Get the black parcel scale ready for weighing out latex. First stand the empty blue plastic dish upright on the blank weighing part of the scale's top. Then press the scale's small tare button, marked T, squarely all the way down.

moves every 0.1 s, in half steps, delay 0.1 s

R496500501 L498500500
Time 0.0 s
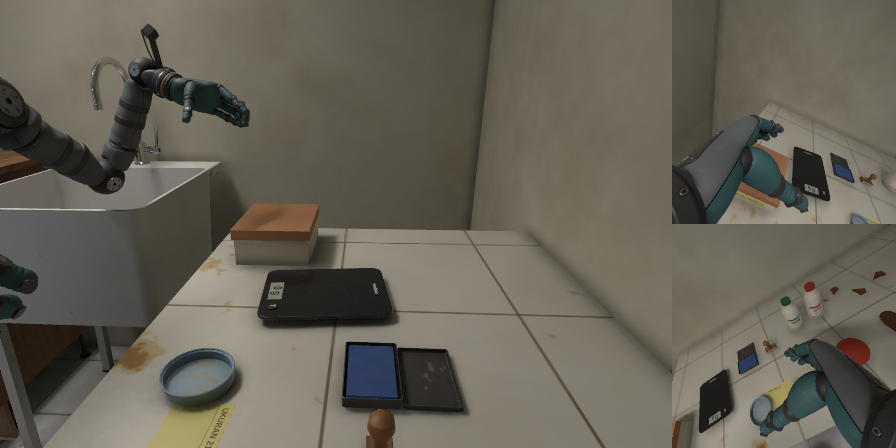C520 R442523308532557576575533443096t515488623i521606624m504606625r487607622l472604602e348516269 L437518461543552426413504452096t515512623i521394624m504394625r487393622l472396602e362554479

L501504484502500500500
L509512460504500501500
R498500498 L515520435504498501500
L518526418506498501500
L521530411507498503500
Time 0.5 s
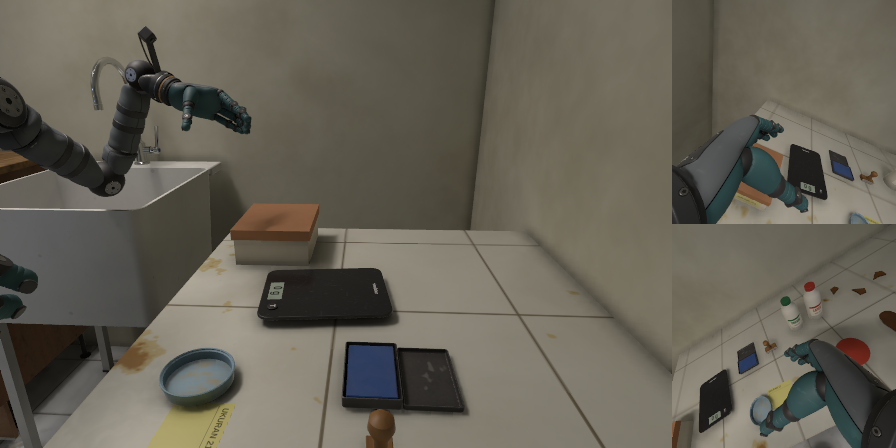C520 R442523308532557576575533443096t515488623i521606624m504606625r487607622l472604602e348516269 L440523448543555429413505451096t515512623i521394624m504394625r487393622l472396602e363555477

L521530409506500501500
L521532409508500501500
L521532409509498503500
L519532408507498503500e551510463
L519536408507498503500
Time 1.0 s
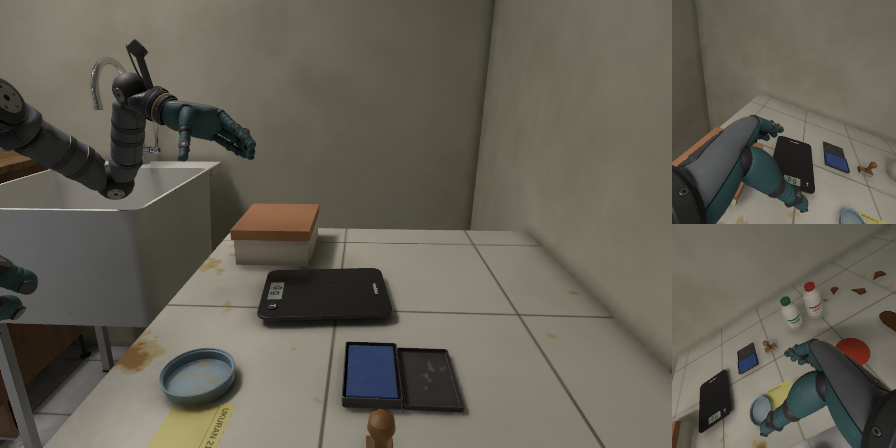C520 R442523308532557576575533443096t515488623i521606624m504606625r487607622l472604602e348516269 L446531425543561433413507450096t515512623i521394624m504394625r487393622l472396602e370555474

L519536408509500503500
L517538410509500503500
L516540412509498503500
L516540412509498503500
L516542412508498501500
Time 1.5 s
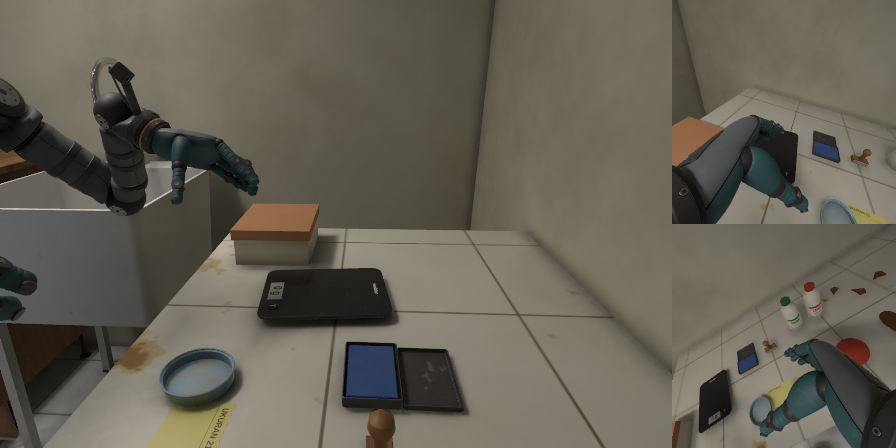C520 R442523308532557576575533443096t515488623i521606624m504606625r487607622l472604602e348516269 L452543396542567439414508450096t515512623i521394624m504394625r487393622l472396602e385561454

L514544412508498501500
L510546415509500503500
L508550415509500503500e514506439
L504554418507498503500e518496452
L501558423506498501500e515494459
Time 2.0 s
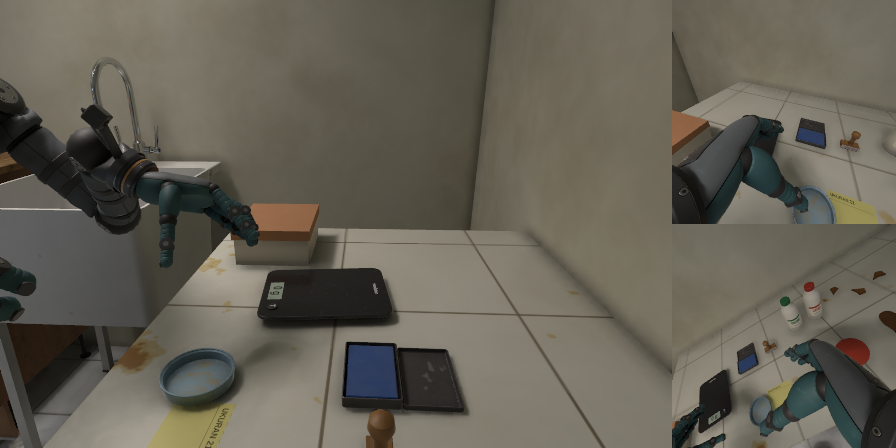C520 R442524308532557576575533443096t515488623i521606624m504606625r487607622l472604602e348516269 L456557372541573446415510449096t515512623i521394624m504394625r487393622l472396602e390562437

L493564432506500501500e499504458
L482568444504500501500e487514462
L478564463504498501500
L477554484
L481534497
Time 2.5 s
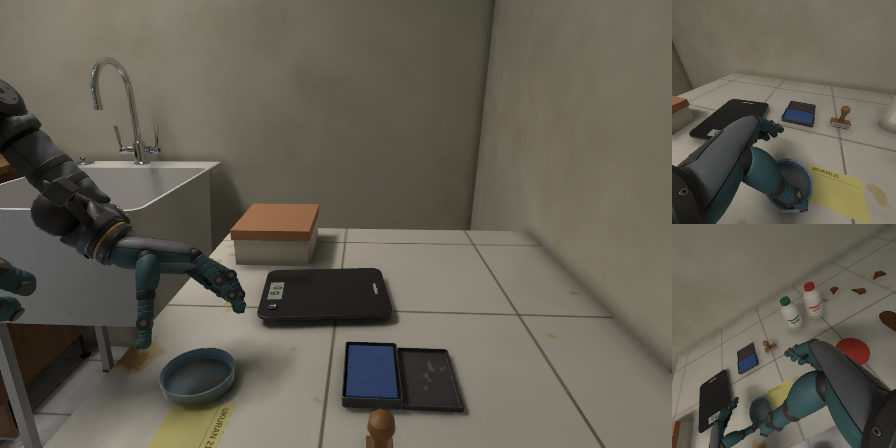C520 R442524308532557576575533443096t515488623i521606624m504606625r487607622l472604602e348516269 L453573359541576450415512449096t515512623i521394624m504394625r487393622l472396602e388565429

hold
L496500503
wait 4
L497498505
hold
hold
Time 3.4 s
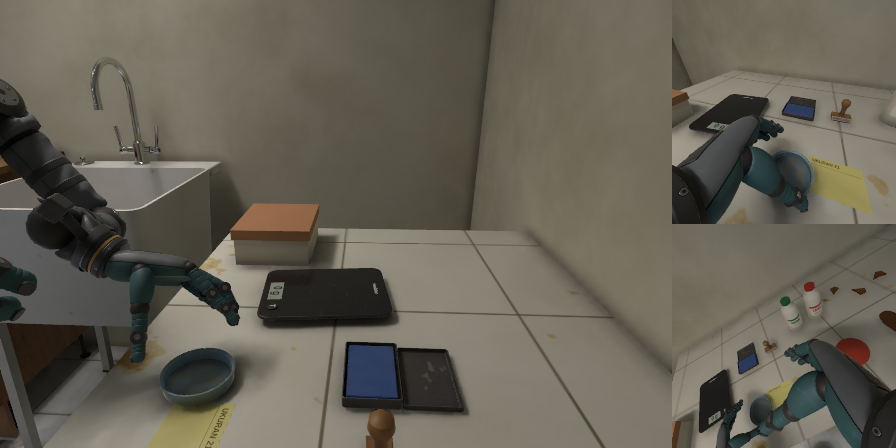C520 R442524308531557576575533443096t515488623i521606624m504606625r487607622l472604602e348517269 L451576359541576450415512449096t515512623i521394624m504394625r487393622l472396602e386567429

L500502500
L507512493502500502500
L512526486
L510536486
L507542491
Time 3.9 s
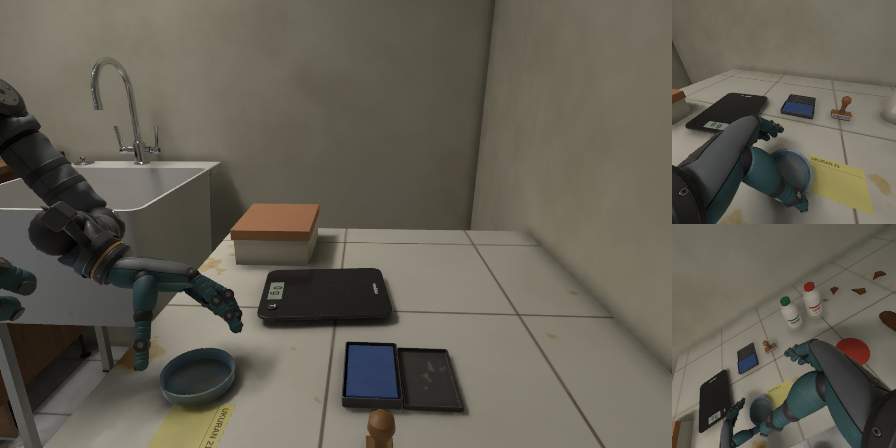C520 R442524308532557576575533443096t515488623i521606624m504606625r487607622l472604602e348517269 L453579357541577450415512449096t515512623i521394624m504394625r487393622l472396602e386567427

L501538496
L500526500
L498512502e503498504
hold
hold
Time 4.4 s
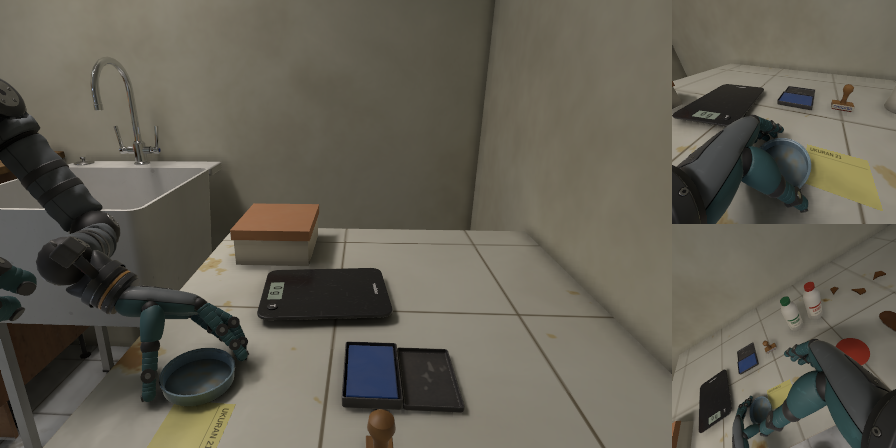C520 R442523308532557576575533443096t515488623i521606624m504606625r487607622l472604602e348516269 L454588355541577450415512449096t515512623i521394624m504394625r487393622l472396602e384568427

Lt500498501i500502501m500503500r500503500l500502501
Lt500492501i500508501m500508500r500508500l500506503
Lt500489501i500511501m500512500r500512500l500508504
Lt500493500i500506500m500505500r500505500
Lt500499500i500504500m500501500r500505500l501504502
Lt500496501i500500501m500501500r500504500l501503502
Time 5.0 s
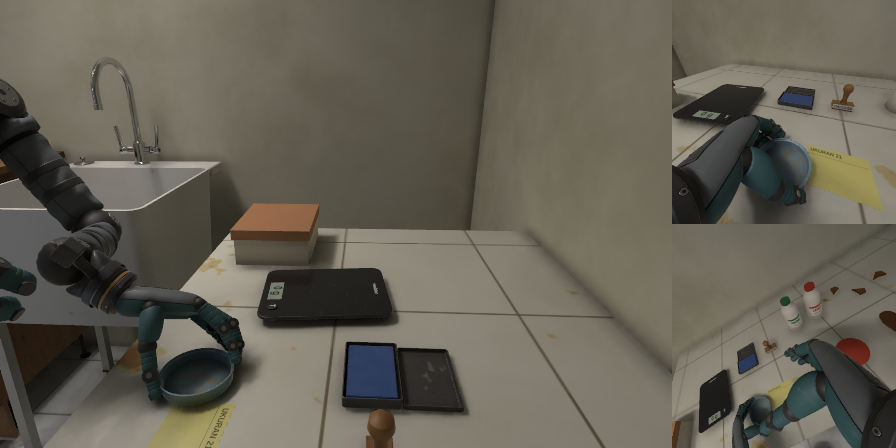C520 R442524308531557576575533443096t515488623i521606624m504606625r487607622l472604602e348516269 L454588355541577450415512449086t515504624i521405625m504402625r488403622l472403606e384568427

Lt500491502i500502501m500503500
Lt500486502i500504501m500504500r500502500l500502501
Lm500505500
L498488502t498490501r500503500
L500474502m501507501
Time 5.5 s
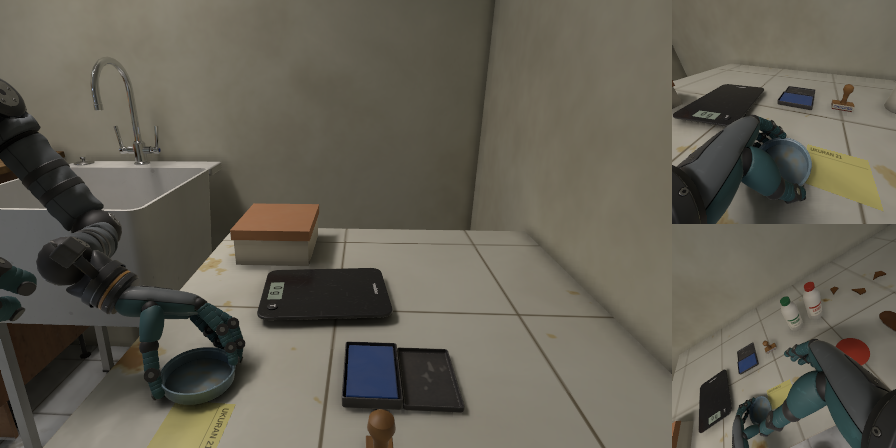C520 R442524308531557576575533443096t515488623i521606624m504606625r487607622l472604602e348516269 L454588355541577450415512449082t516501625i521408627m504400625r487404621l473407608e385568427

L503460506
L506452509r501504501
L509456515
L509466515
L504480511
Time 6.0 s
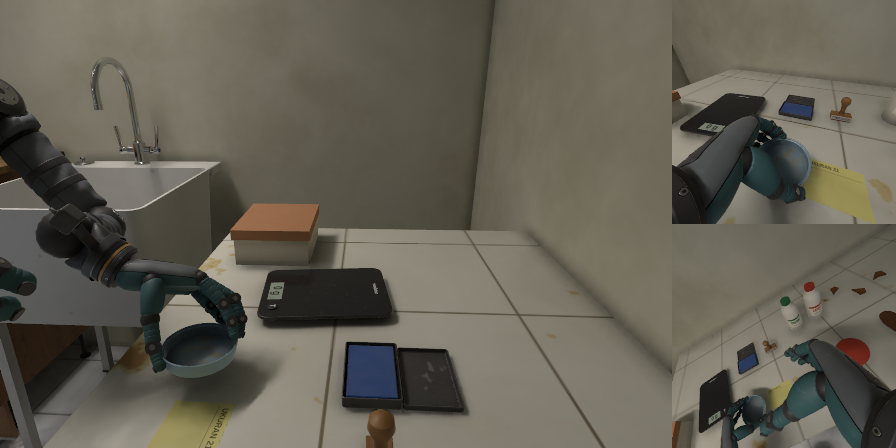C520 R442524308531557576575533443096t515488623i521606624m504606625r487607622l472604602e348516269 L456577357541577450415512449081t516501625i521409627m504400625r488404622l472407608e388565427

Lr500503500
hold
hold
L516494522e511490516
L532488543
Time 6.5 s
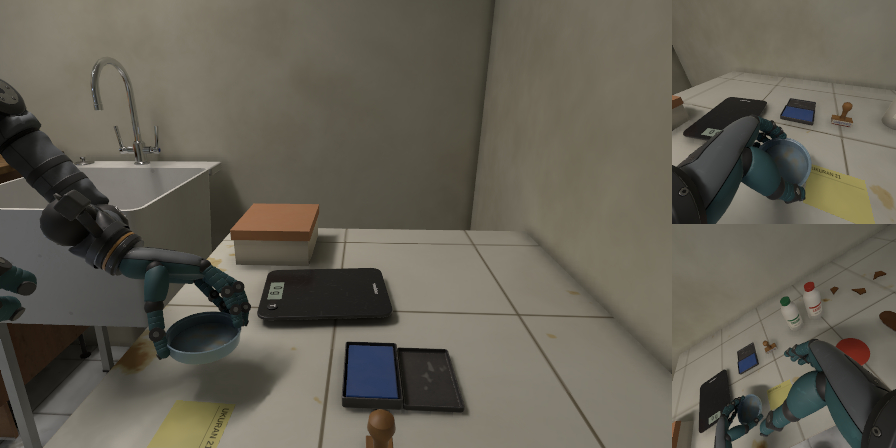C520 R442524308531557576575533443096t515488623i521606624m504606625r487607622l472604602e348516269 L456575358541577450415512449081t516501625i521409627m504400625r487404621l472407608e388565427

L545484559
L550484567500498500500
L557484575500496498500
L560488581e516476548
L563490583
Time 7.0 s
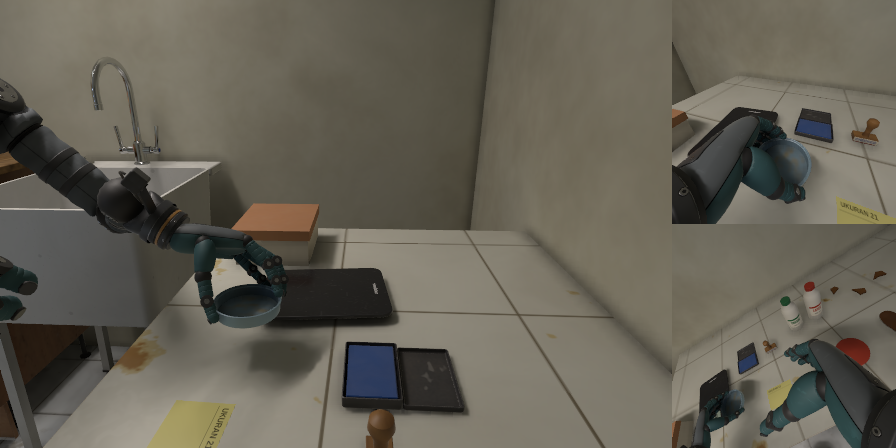C520 R442524308531557576575533443096t515488623i521606624m504606625r487607622l472604602e348516269 L469572374542577451416512448081t516501625i521409627m504400625r487404621l472407608e392561438

L563494583498498500500
L563502583498496500500
L562510581
L555518574500498498500
L548528567t497492501r501504501
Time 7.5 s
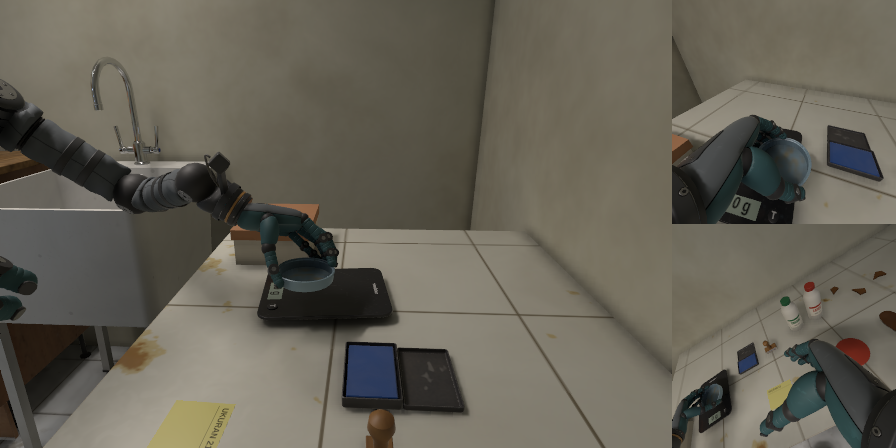C520 R442523308532557576575533443096t515488623i521606624m504606625r487607622l472604602e348516269 L487572397542576451416511446081t516501625i521409627m504400625r487404621l472407608e395555449

L535538551e507490505
L521542531500496500500e506496497
L509536517t499491501m500506500r500502500
L501524506t500493501m500504500
L498514502t500498500m500501500r500501500
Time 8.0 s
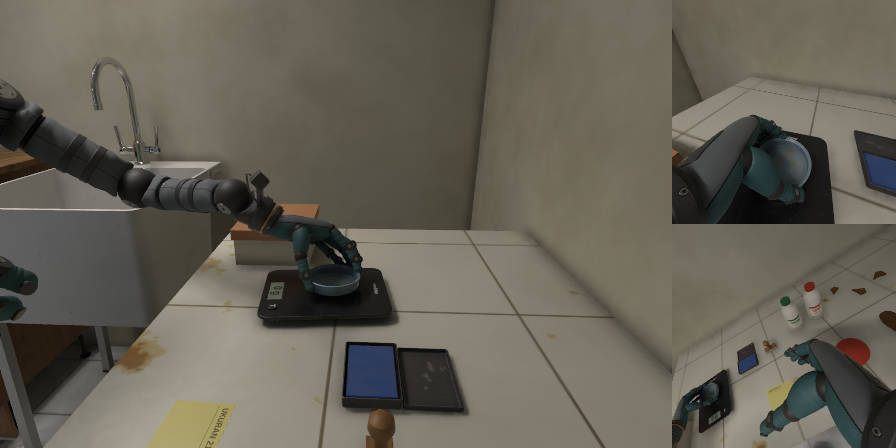C520 R442524308531557576575533443096t515488623i521606624m504606625r487607622l472604602e348516269 L497582408543576452417512445082t514502625i521409627m504401625r488404622l472407608e395554450

L498506502t500501500i500499500m500499500r501500500
Lt500501500i500498500m500499500r500499500l500499499
Lt500502500i500497500m500498500r500498500l500498499
Lt500502500i500497500m500497500r500497500l500497499
Lt500506499i500494500m500495500r500494500l500493497
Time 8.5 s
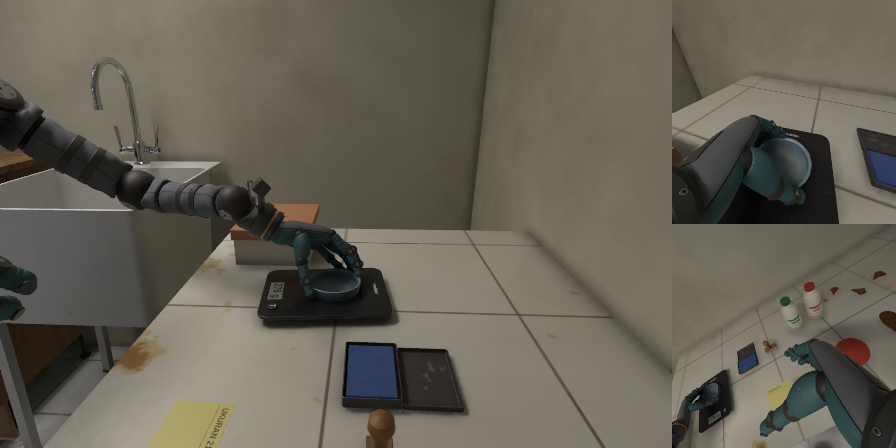C520 R442523308531557576575533443096t515488623i521606624m504606625r487607622l472604602e348516269 L497583409543576452418512445086t514504625i521407627m504399625r488402622l473408608e395554450

Lt500506499i500491499r500493500l499489495
Lt501505499i500492498r500494500
Lt501503499i500494498l499494497
L498496500r500498500
L496484501
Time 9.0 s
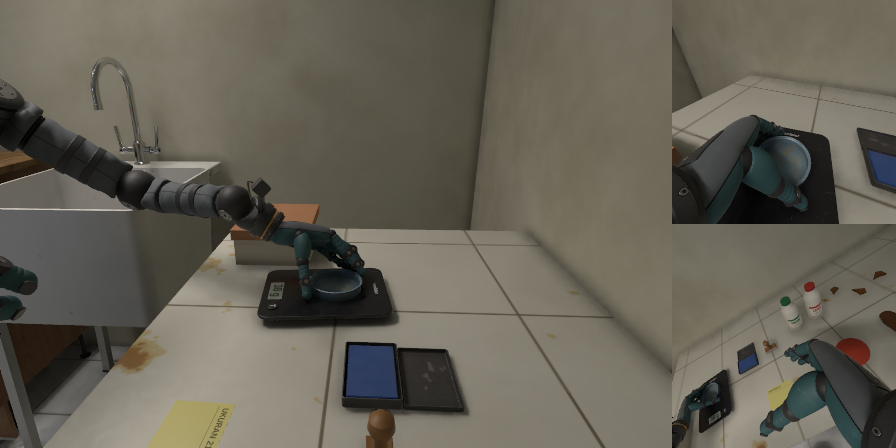C520 R442523308531557576575533443096t515488623i521606624m504606625r487607622l472604602e348516269 L497584409543576452418512445096t515511623i521398625m504394625r488394622l472396603e395554450

L494472499502502500500
L489460498506504501500
L483450493511506502500
L467448485517510507500
L451452476524514508500
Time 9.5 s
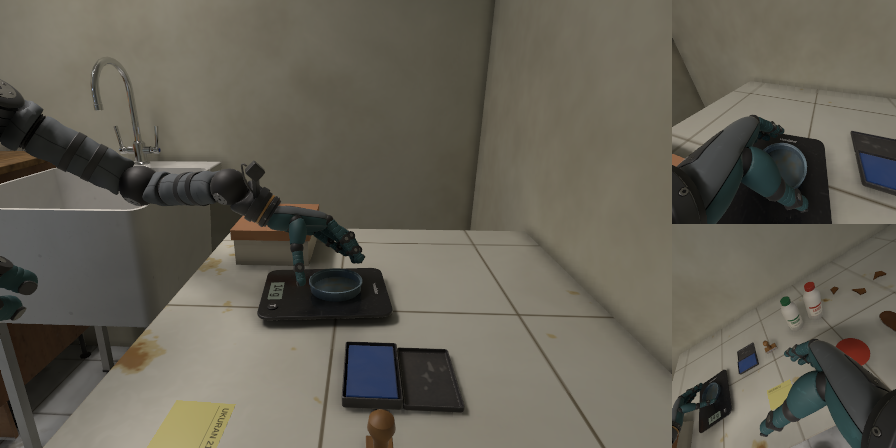C520 R442523308531557576575533443096t515488623i521606624m504606625r487607622l472604602e348516269 L494574407540580455415514448096t515512623i521397625m504394625r488393622l471395602e397550453

L442466471526518510500
L438482468528518511500
L435502466528518511500e508488499
L440518468528520511500
L453532475528518511500
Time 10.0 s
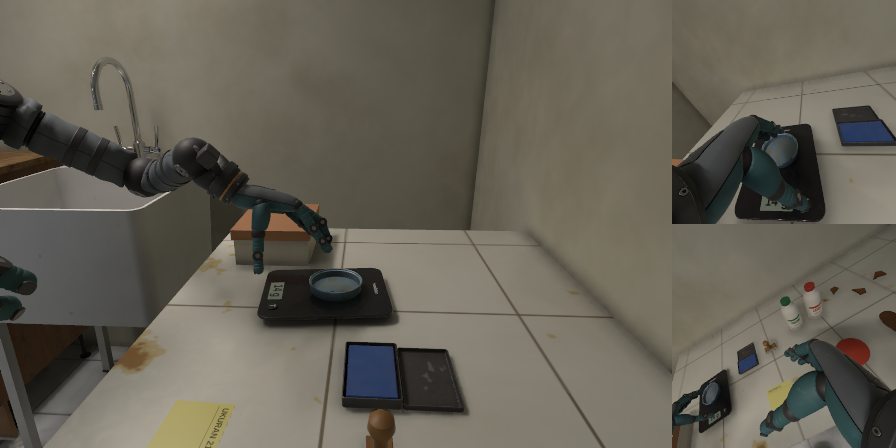C520 R442523308531557576575534443096t515488623i521606624m504606625r487607622l472604602e348516269 L479569399527592471408516465096t515512623i521397625m504394625r488393622l471395602e398548454

L468540481528518509500
L484538491524516508500
L493530497519512507500
L496516499513508504500
hold
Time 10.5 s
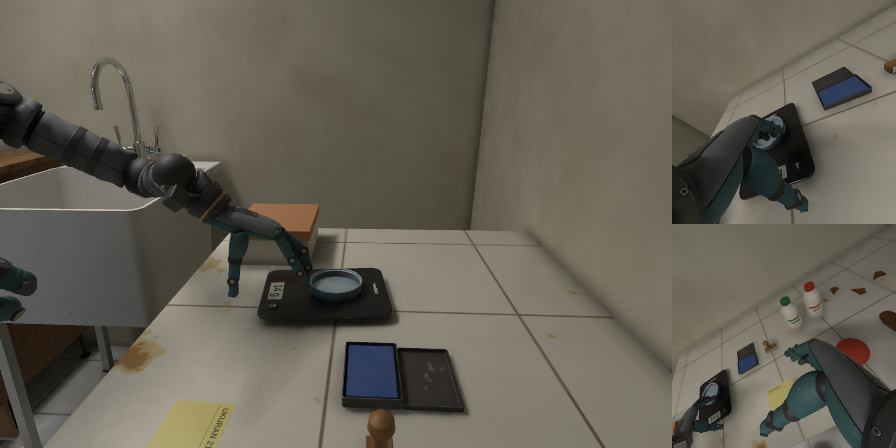C520 R442524308531557576575533443096t515488623i521606624m504606625r487607622l472604602e348516269 L471579395516598491402514484096t515512623i521396625m504394625r488393622l471395602e400548450

hold
hold
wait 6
Lt502499501i500497499
Lt526484503i501488495m500494499r500499499
Lt553453493i503478489m500480496r499489496l499497498
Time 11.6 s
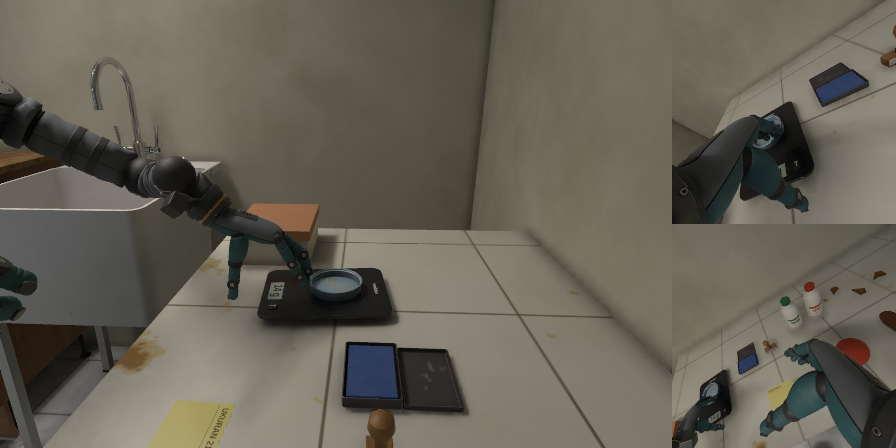C520 R442523308531557576575533443096t515488623i521606624m504606625r487607622l472604602e348516269 L471579395515599493402514485096t521510624i521393624m504393625r488393622l471395602e400547450

Lt557424474i505466476m500463486r497479490l496495496
Lt528411456i505470475m500466484r495470482l492488490
Lt490425457i503482483m501475482l490483484
Li501493492m501487488
Lt487485491i500501500m500495495l495492491
